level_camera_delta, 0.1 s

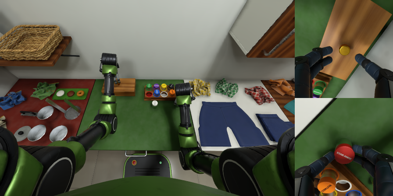R 230 703 417, 0 100 0, -55 0 -83, 33, tips 0 -26 145, 12 25 146, -12 25 146. L -231 626 568, 0 100 0, -35 0 94, 45, tips 0 32 145, 12 -31 146, -12 -31 147. Base. Head 0 57. Camera 1565, 0 84 54, 100 0 0

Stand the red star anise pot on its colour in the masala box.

R500490500500500500485t500509497i500494498m500492498 L500500500500500500501t500500500i500500500m500500500
